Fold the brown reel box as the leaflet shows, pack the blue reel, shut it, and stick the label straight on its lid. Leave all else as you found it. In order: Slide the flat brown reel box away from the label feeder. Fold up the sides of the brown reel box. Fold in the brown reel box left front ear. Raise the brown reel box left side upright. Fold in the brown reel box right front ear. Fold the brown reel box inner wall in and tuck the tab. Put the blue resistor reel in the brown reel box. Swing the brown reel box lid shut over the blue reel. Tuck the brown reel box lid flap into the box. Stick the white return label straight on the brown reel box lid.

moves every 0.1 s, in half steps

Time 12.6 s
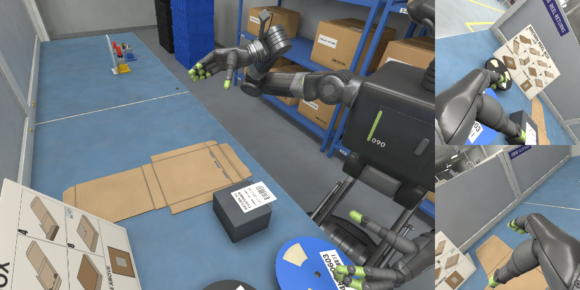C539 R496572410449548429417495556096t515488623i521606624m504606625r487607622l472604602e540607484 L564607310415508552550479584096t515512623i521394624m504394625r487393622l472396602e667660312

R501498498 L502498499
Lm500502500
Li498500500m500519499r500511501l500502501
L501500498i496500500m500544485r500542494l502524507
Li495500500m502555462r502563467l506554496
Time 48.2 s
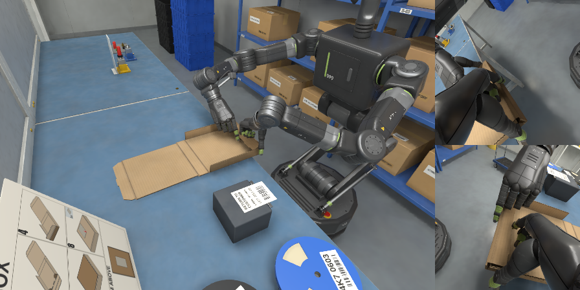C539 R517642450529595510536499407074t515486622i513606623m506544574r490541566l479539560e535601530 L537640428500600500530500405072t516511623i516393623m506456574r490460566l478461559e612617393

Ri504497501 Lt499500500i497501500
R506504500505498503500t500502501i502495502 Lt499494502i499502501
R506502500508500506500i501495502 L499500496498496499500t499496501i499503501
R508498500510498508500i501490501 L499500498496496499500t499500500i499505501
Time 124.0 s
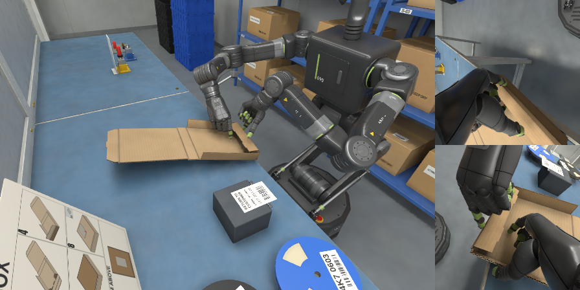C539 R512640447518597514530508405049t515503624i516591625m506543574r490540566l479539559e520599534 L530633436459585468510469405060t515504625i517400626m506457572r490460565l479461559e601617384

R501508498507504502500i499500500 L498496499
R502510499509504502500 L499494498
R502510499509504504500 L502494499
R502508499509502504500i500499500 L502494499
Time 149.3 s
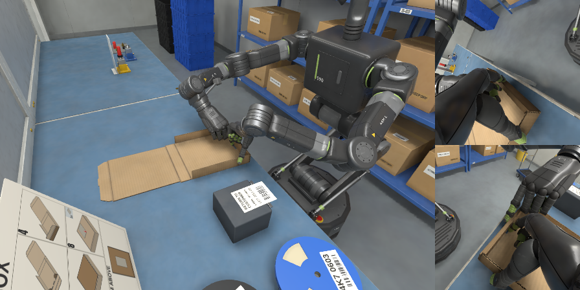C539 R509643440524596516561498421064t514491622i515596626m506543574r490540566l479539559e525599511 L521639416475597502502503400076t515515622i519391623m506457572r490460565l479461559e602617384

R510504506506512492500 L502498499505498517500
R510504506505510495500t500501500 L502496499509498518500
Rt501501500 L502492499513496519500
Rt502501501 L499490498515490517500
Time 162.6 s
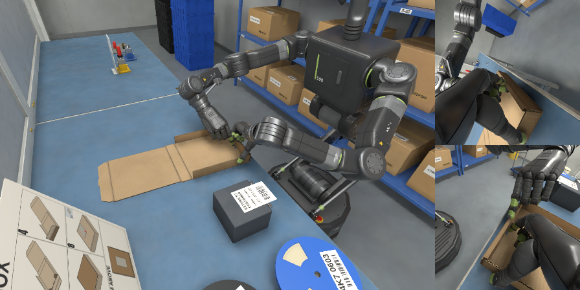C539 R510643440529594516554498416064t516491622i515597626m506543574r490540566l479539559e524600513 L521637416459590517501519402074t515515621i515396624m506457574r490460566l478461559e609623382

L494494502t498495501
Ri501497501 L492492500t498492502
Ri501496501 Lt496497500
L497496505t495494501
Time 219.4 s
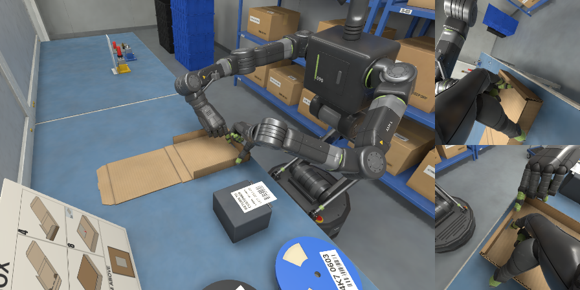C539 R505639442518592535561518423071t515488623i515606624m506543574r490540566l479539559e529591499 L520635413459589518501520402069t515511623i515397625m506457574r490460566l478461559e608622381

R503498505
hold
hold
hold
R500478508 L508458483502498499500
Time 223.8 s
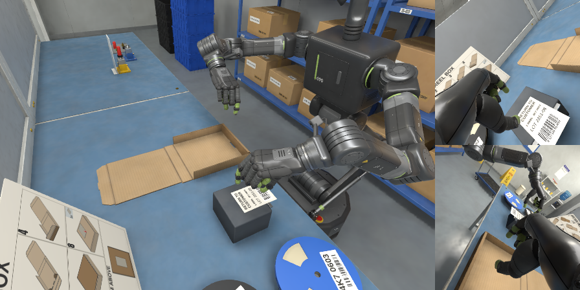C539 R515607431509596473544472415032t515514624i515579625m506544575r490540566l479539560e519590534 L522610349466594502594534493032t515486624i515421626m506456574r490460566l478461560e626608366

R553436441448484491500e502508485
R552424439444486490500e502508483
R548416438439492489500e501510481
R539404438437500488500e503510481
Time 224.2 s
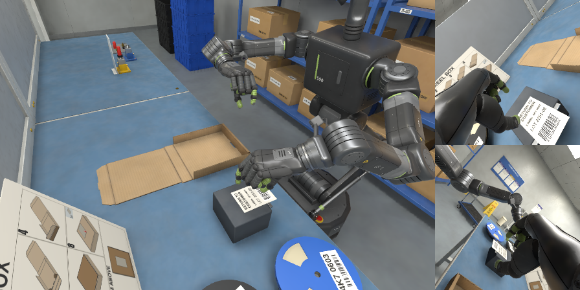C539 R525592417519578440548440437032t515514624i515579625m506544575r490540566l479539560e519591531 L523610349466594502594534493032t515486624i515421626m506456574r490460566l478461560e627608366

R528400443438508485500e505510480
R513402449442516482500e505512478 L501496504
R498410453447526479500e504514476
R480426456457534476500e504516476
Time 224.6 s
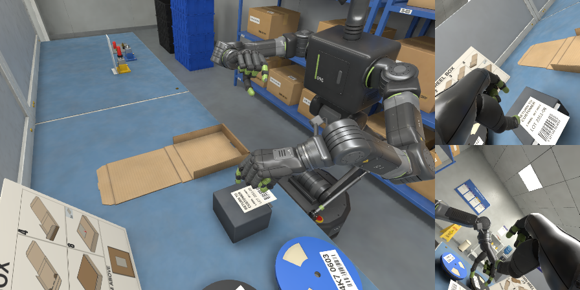C539 R529574406519550415537416460032t515514624i515579625m506544575r490540566l479539560e520593528 L523610349466594502594534493032t515486624i515421626m506456574r490460566l478461560e627608366

R468446459469540477500e506514476
R459472463483544475500e506516476
R458500468498546476500e508516475
R461530469513544478500e508516475
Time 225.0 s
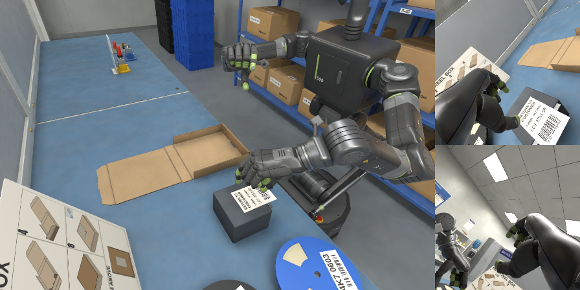C539 R520565396497533406509406467032t515514624i515579625m506544575r490540566l479539560e521595523 L522610349466594502594534493032t515486624i515421626m506456574r490460566l478461560e626608366

R471552475526538481500e508512475
R487576481539530482500e507512478
R501586489545522484500e507510480
R520590497548512487500e507506480
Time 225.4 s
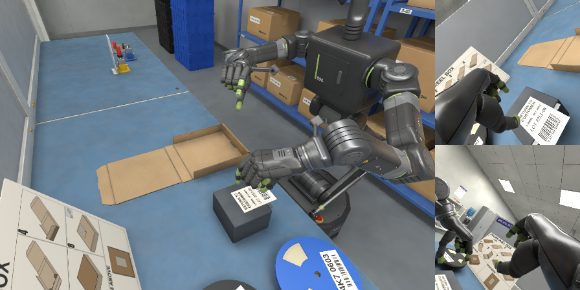C539 R516580391483555418488417446032t515514624i515579625m506544575r490540566l479539560e522597519 L522610349466594502594534493032t515486624i515421626m506456574r490460566l478461560e626608366

R533588506551504489500e506504482
R543586515551498491500e504502482
R551576522547492492500e504502484
R552562526544486493500e505500486
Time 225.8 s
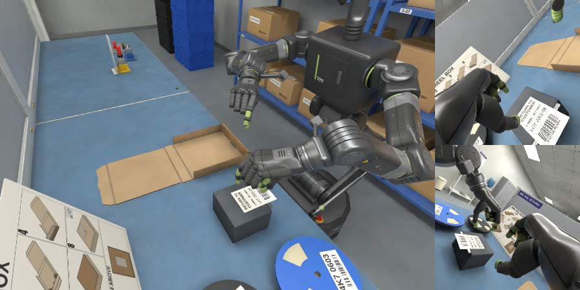C539 R524599394488581442483441421032t515514624i515579625m506544575r490540566l479539560e523598516 L522610349466594502594534493032t515486624i515421626m506456574r490460566l478461560e626608366

R553552527538484494500e505500488
R546540527532484496500e503500489
R537530523524486498500e504500491
R525520518518490497500e502500493
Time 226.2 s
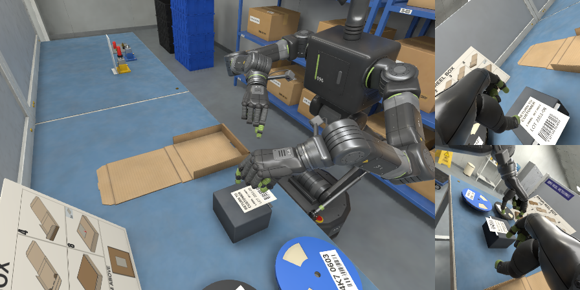C539 R534609400496592461491461408032t515514624i515579625m506544575r490540566l479539560e524599514 L522610349466594502594534493032t515486624i515421626m506456574r490460566l478461560e626608366

R518510512510494497500
hold
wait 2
R501498504
hold
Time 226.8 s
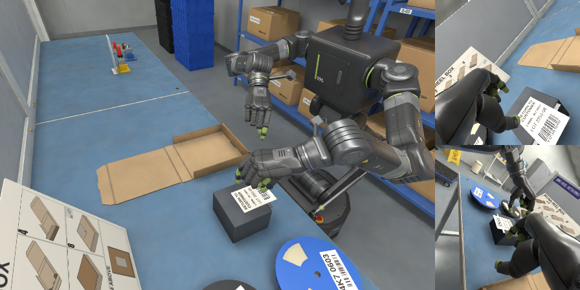C539 R536610401498594465493465406032t515514624i515579625m506544575r490540566l479539560e524599514 L522610349466594502594534493032t515486624i515421626m506456574r490460566l478461560e626608366

B502505501
B505515503
B508527505
R502500493502500501500 B511539507
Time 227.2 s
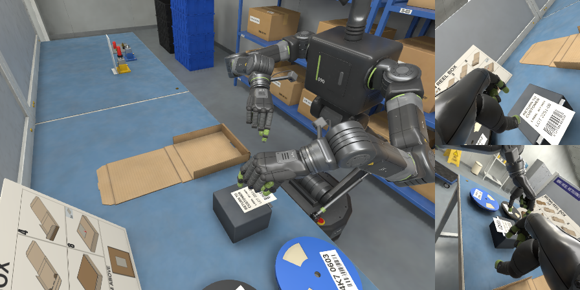C539 R537610396498594465494465407032t515514624i515579625m506544575r490540566l479539560e525599507 L524610344466594501594534493032t515486624i515421626m506456574r490460566l478461560e628608360

B514548509
B516554510
B517559511
B518561511
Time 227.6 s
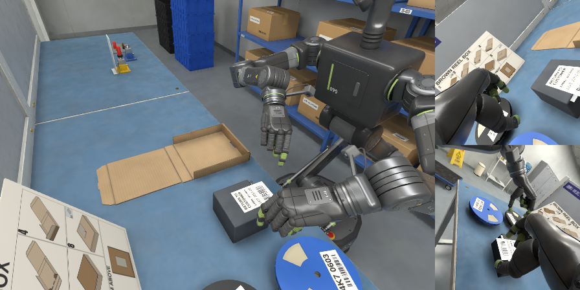C539 R544611370499594466496466406032t515514624i515579625m506544575r490540566l479539560e529599482 L533610317466594501594534496032t515486624i515421626m506456574r490460566l478461560e636608338

B518561511
B516557510
B515552510
B513544508
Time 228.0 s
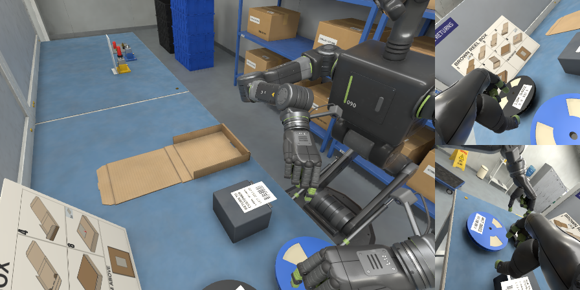C539 R553611342499594466499466406032t515514624i515579625m506544575r490540566l479539560e534598454 L544610289466594500594534499032t515486624i515421626m506456574r490460566l478461560e646608313

B510534506
B507523504
B503511503
hold
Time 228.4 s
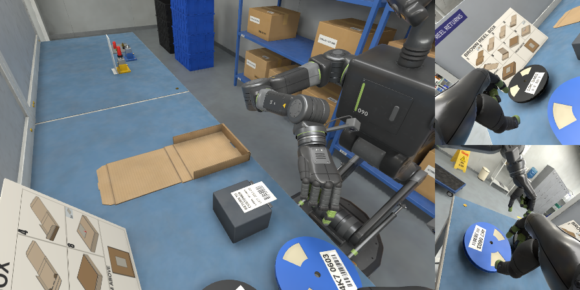C539 R557610331500594466501466406032t515514624i515579625m506544575r490540566l479539560e537599442 L548610278466594500594534500032t515486624i515421626m506456574r490460566l478461560e651608303

hold
hold
hold
hold
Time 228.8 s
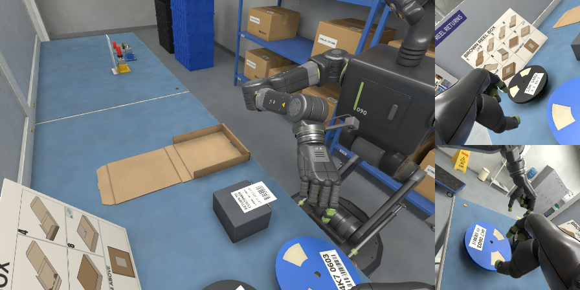C539 R558610331500594466501466406032t515514624i515579625m506544575r490540566l479539560e537599442 L549610278466594499594534500032t515486624i515421626m506456574r490460566l478461560e651608303

hold
hold
hold
hold
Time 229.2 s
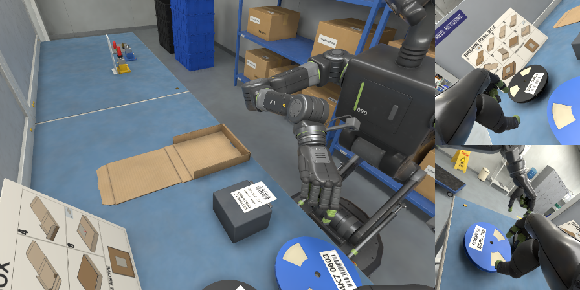C539 R558610331500594466501466406032t515514624i515579625m506544575r490540566l479539560e537598442 L549610278466594499594534500032t515486624i515421626m506456574r490460566l478461560e651608303

hold
R499524502 L499524502
R499550502 L497552503
R496568501 L495570503
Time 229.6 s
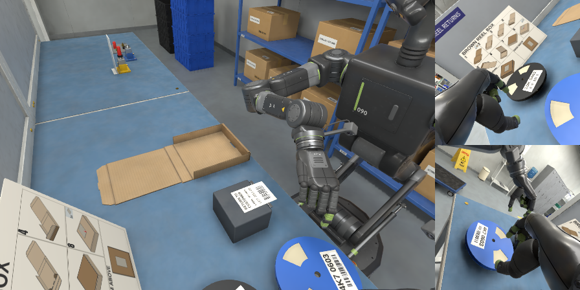C539 R557615331500594466501466406032t515514624i515579625m506544575r490540566l479539560e537602443 L548615278466594500594534500032t515486624i515421626m506456574r490460566l478461560e652611304

R496560501 L497562503501500502500
R497538503 L499536502
hold
R501498504 L501496504
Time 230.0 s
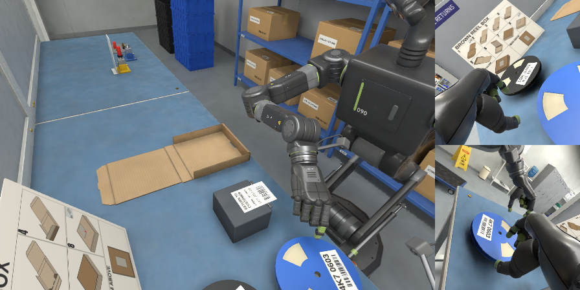C539 R557624331500594466501466406032t515514624i515579625m506544575r490540566l479539560e538607444 L548624278465594500594535500032t515486624i515421626m506456574r490460566l478461560e653615305

hold
hold
R501530489 L502530514
R502558475 L503558526
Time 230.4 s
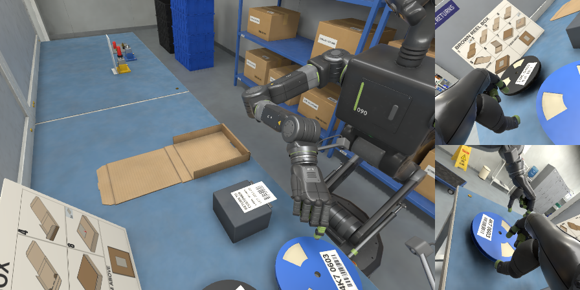C539 R557626330500594466501466406032t515514624i515579625m506544575r490540566l479539560e539608444 L548626279465594500594535500032t515486624i515421626m506456574r490460566l478461560e654616305

R502554467 L503554534
R500524469 L501522535
R500504484 L501502527
R501494496 L502494514
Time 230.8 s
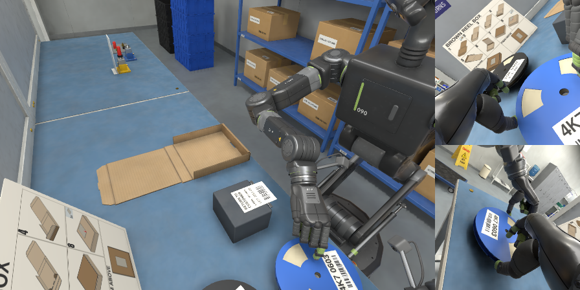C539 R557634324500594466501466406034t515513624i515579625m506544575r490540566l479539560e542611439 L548634284465594500594535500032t513486624i515421626m506456574r490460566l478461560e657621307

R500466500 L500466506
R500434500t500503500e492462492 L499434502t504500500
R501414502t500505500e489450490 L501414502t504499500
R500412506e490450492 L500414508t505499500
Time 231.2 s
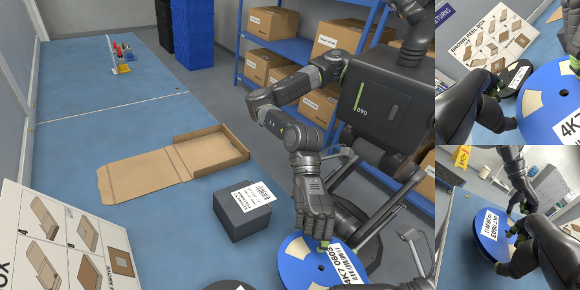C539 R556624324500594466501466406036t515511624i515579625m506544575r490540566l479539560e540605438 L548623285465594500594535500033t513486624i515421626m506456574r490460566l478461560e655616305

R493420522500504500500t501506500 L488422526500502500500
R484430541500508500500t501507500 L473434546500506500500
R472456565499510498500 L457458571500512500500t505499501
R465478580498512499500t500507499 L447482588500514500500
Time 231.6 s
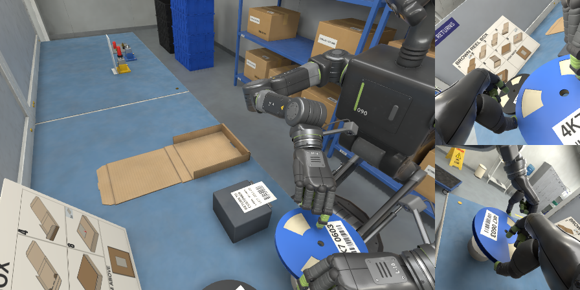C539 R553611331499594466496466406034t515512625i515579625m506544575r490540566l479539560e537599443 L543611292465594501594535496032t513486624i515421626m506456574r490460566l478461560e648611305

R461494589500514500500t500508499 L441496598499514498500
R463496588500516500500 L441496598500514500500t506499500
R463496588500516500500e482502581 L441496598500514500500
R463498586500514500500t500508500e485500583 L441498598502514499500
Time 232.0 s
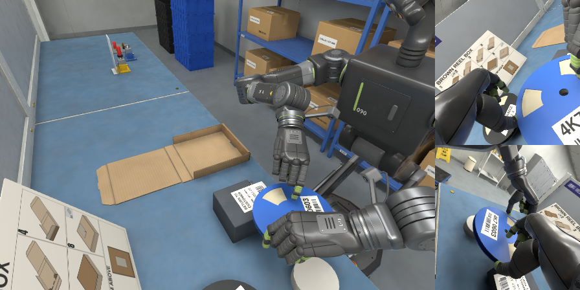C539 R546611346496594466488466407034t515513624i515579625m506544575r490540566l479539560e532601459 L533610308466594504593534488032t514486625i515421626m506456574r490460566l478461560e637612309

R461494589500514500500e489500586 L442498600500514500500e440494530
R464496584500514500500t500509500e494502580 L444500595500514500500t507500500e444494531
R477496554 L463496565501510502500
R491498521
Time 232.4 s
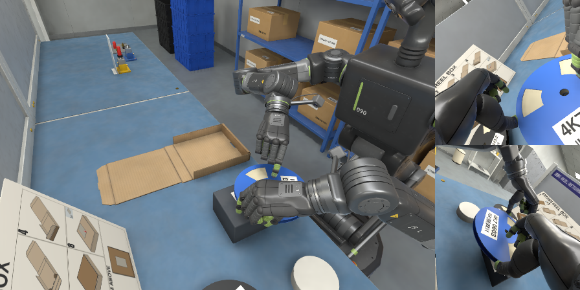C539 R538611364492594467478466409033t515513625i515579625m506544575r490540566l479539560e531601474 L521610328467594507591534478032t514486625i515421626m506456574r490460566l478461560e626611315

Rt500509499
Rt500510499 L503500503
hold
hold
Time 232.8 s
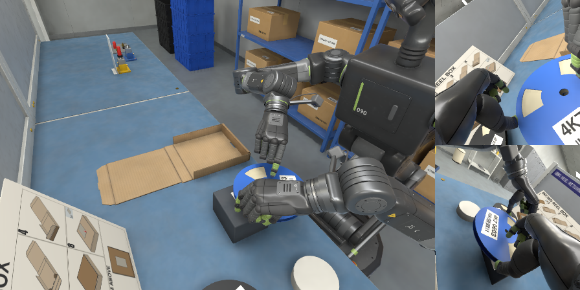C539 R538611364492594467478466408033t515513625i515579625m506544575r490540566l479539560e531601475 L521610328467594508591534478032t514486624i515421626m506456574r490460566l478461560e626611315

hold
R502496499t500510498 Lt508499499 B500498499
B500497498
B500495498
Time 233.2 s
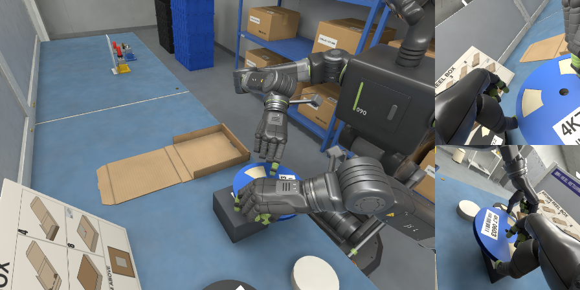C539 R538611365492594467478466408032t515514624i515579625m506544575r490540566l479539560e530601476 L520610328466594508591534477032t514486624i515421626m506456574r490460566l478461560e626611316

Rt500510499 B500494497
B501492496
Lt508499501 B501491495
B500490495
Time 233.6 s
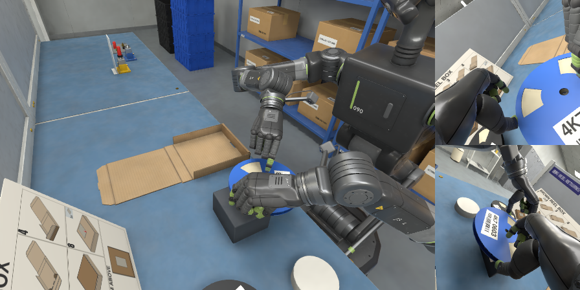C539 R535611369492594467477466409032t515514624i515579625m506544575r490540566l479539560e529601479 L517610332467594508591534476032t515486624i515421626m506456574r490460566l478461560e623611318

B500490495
B501489495
Rt501510500 B501489495
B500489495
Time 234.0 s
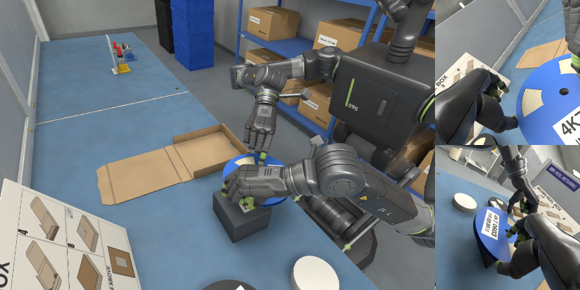C539 R532611374491594467476466409032t515514624i515579625m506544575r490540566l479539560e527601485 L513610338467594508591534475032t515486624i515421626m506456574r490460566l478461560e618611322

Rt501511500 B500490495
B500491495
Lt508499500 B501493496
B500494497
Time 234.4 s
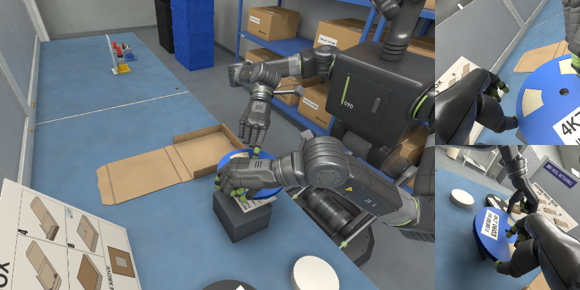C539 R529611379491594467475466409032t515514625i515579625m506544575r490540566l479539560e526601490 L510610343467594509590534474032t515486624i515421626m506456574r490460566l478461560e615611326

B500495498
B500496498
Rt501511499
B500494497
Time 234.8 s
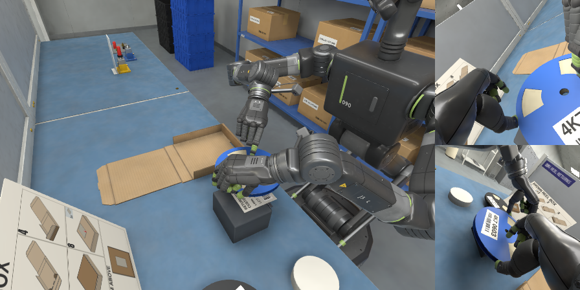C539 R528611381491594468474466409032t515514625i515579625m506544575r490540566l479539560e525601492 L508610346467594509590534473032t515486624i515421626m506456574r490460566l478461560e613611328

Rt501511498 B501483491
B501467483
Rt500511498 B502453477
B501444472
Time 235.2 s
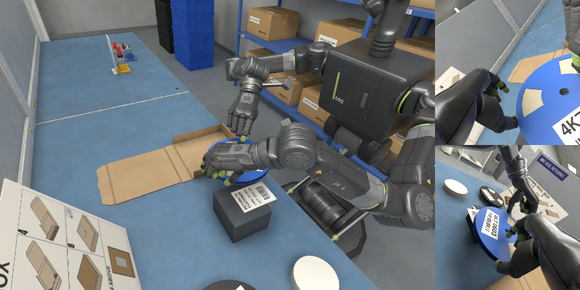C539 R522611391490594469471467410032t515515624i515579625m506544575r490540566l479539560e521601507 L501610356467594511589535471032t515486624i515421626m506456574r490460566l478461560e602611339

B501441471
B501444472
B502453477
B501466482
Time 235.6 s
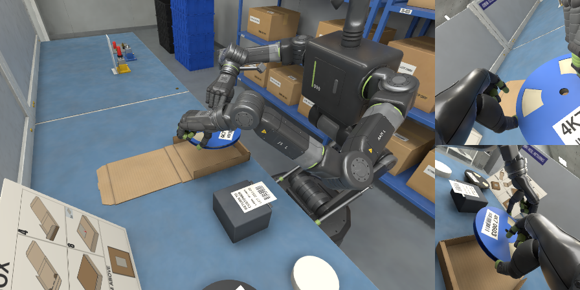C539 R504611427487594469463466413032t515514624i515579625m506544575r490540566l479539560e515601536 L481610394468594513586534462032t515486624i515421626m506456574r490460566l478461560e583611362

Lt509499500 B501481490
hold
hold
hold
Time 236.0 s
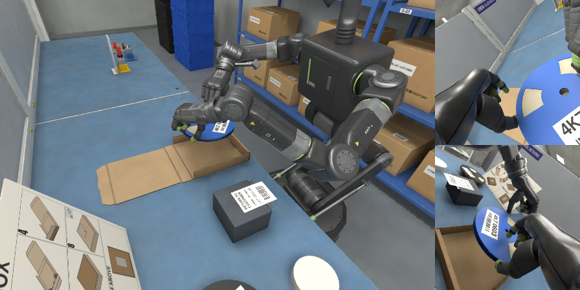C539 R502611432487594469462466414032t515514624i515579625m506544575r490540566l479539560e514601542 L478610399468594513586534461032t515486624i515421626m506456574r490460566l478461560e579611367

Rt501510499
hold
Rt500510500
hold
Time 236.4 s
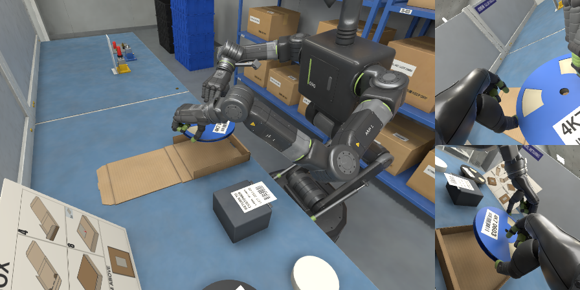C539 R501611433487594469462466414032t515514624i515579625m506544575r490540566l479539560e514601542 L477610400468594513586534461032t515486624i515421626m506456574r490460566l478461560e579611368

hold
R498536499 L500540508
R494576502 L497578511
R494594502498500501500t501512499 L497598511
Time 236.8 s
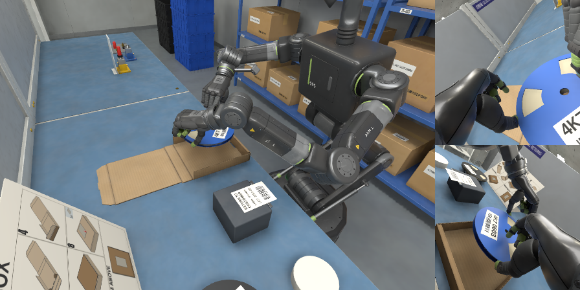C539 R501618433487594469462467414033t515513625i515579625m506544575r490540566l479539560e515605544 L477618400469594513586534461032t515486624i515421626m506456574r490460566l478461560e580615368

R496584499 L498586509t508499500
R499572498t501512498 L502574508
R502562499t501513498 L504566507
R501550498 L504556507
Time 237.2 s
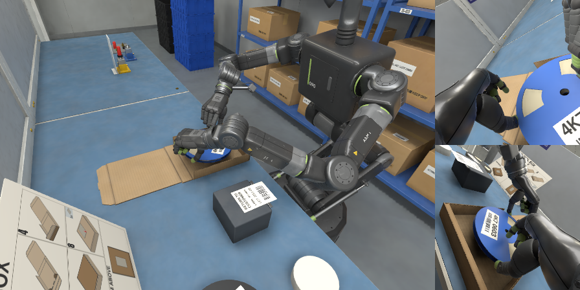C539 R500633433487594469462466414033t515513625i515579625m506544575r490540566l479539560e519614546 L476632400468594514585534461032t515486624i515421626m506456574r490460566l478461560e584622370

R499542498 L502548508
R502524499 L499528502t508500500
R502508501 L497512497
R503500503 L496502491
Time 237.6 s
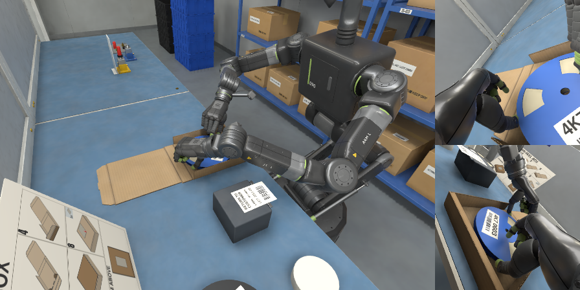C539 R501640433487594469462466414030t515516624i515579625m506544575r490540566l479539560e520617547 L476639399468594514585534461032t517486624i515421626m506456574r490460566l478461560e585625371

R503494503e497492503 L495498489t506500500
R502472501t500507499 L498478492t503500500
R502448501t500504499 L499452496
R503430503t500501500 L501432498t500499500
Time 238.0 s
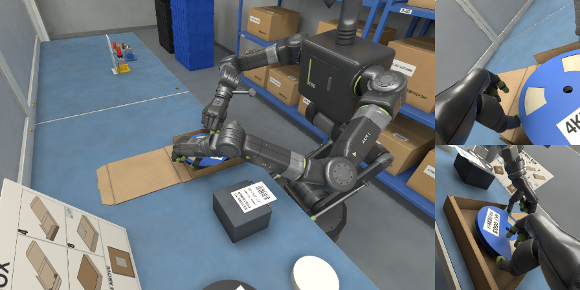C539 R501636434486594468462466414024t516522623i515579625m506544575r490540566l479539560e519614547 L475635398469594514586534461032t520486624i515421626m506456574r490460566l478461560e583622370

R503424505t499500500 L501426498t499499500
R504422507t499496501 L499422496t498500500
R506424507t500493501 L498424492t496500500
R505448505t500493501 L498448494t496500500
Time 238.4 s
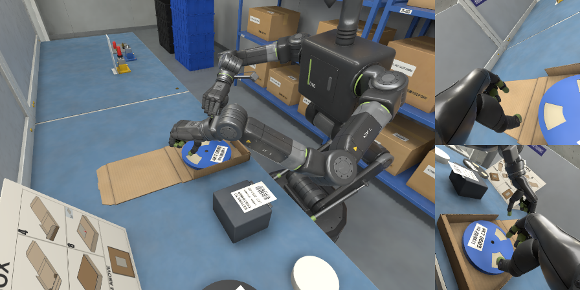C539 R501621435486594468462465414027t515519624i515579625m506544575r490540566l479539560e517607546 L474620397468594514586534461032t518485624i515421626m506456574r490460566l478461560e580615369

R503478503 L501478498
R502498501
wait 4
R502498499 L502498499
hold
hold
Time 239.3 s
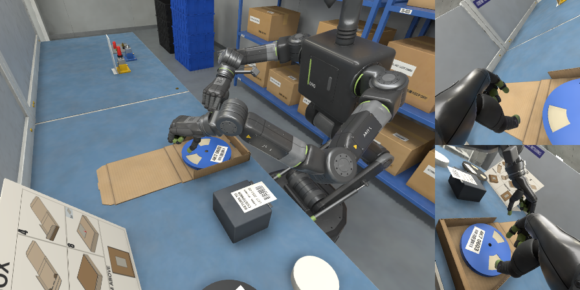C539 R502618435486594468462465414031t515515625i515579625m506544575r490540566l479539560e516606546 L474618396469594514586534462032t515485624i515421626m506456574r490460566l478461560e579614369

hold
R467498476503514497500 L522500498501510502500t500497500i500503500
R433500451505526497500t500502500i500498500 L545504497503520503500t500489499i500511499m500500498r500500498l501500498
R419502435507532496500t500506500i500496500m500500499r500500499e483484411 L556506492503526503500t500496500i500504500m501500500r500499500l501500500
